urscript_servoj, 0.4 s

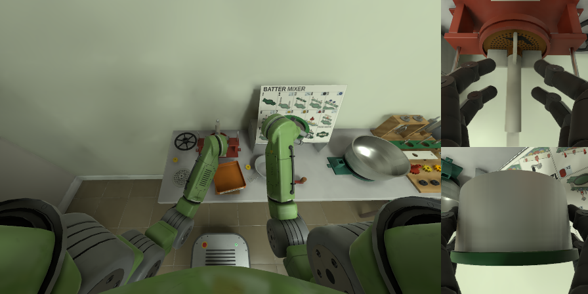R joints -5 -30 74 87 108 112 88, 532 -306 328, 55 -54 -64, 70 72 0, 112, tips 19 -65 149, 18 63 147, -18 69 146, -18 -70 145. L joints -28 1 21 99 132 99 83, 585 12 188, 67 -2 -75, 2 100 0, 42, tips 19 29 147, 18 -29 147, -18 -29 147, -18 30 146. Torso joints 837. Base. Head 0 55. Camera 106 -1 813, 58 0 -82, 0 -100 0
servoj([-0.0856, -0.5276, 1.2880, 1.5152, 1.8802, 1.9596, 1.5428]) # right
rq_move(28) # right
set_thumb([0.019, -0.065, 0.149]) # right
set_index([0.018, 0.063, 0.147]) # right
set_middle([-0.018, 0.069, 0.146]) # right
set_ring([-0.018, -0.070, 0.145]) # right
servoj([-0.4927, 0.0228, 0.3606, 1.7212, 2.3048, 1.7256, 1.4485]) # left
rq_move(169) # left
set_thumb([0.019, 0.029, 0.147]) # left
set_index([0.018, -0.029, 0.147]) # left
set_middle([-0.018, -0.029, 0.147]) # left
set_ring([-0.018, 0.030, 0.146]) # left
set_torso([0.837])
set_base([0.000, 0.000, 0.0000])
set_head([-0.0049, 0.9549])

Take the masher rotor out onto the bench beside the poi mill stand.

servoj([-0.0866, -0.5283, 1.2894, 1.5157, 1.8785, 1.9607, 1.5420]) # right
rq_move(58) # right
set_thumb([0.018, -0.032, 0.151]) # right
set_index([0.019, 0.006, 0.142]) # right
set_middle([-0.017, 0.040, 0.152]) # right
set_ring([-0.017, -0.037, 0.152]) # right
servoj([-0.4609, 0.1072, 0.2894, 1.6051, 2.3782, 1.5776, 1.5154]) # left
set_thumb([0.019, 0.030, 0.147]) # left
set_base([0.000, 0.000, 0.0001])
set_head([-0.0035, 0.9550])
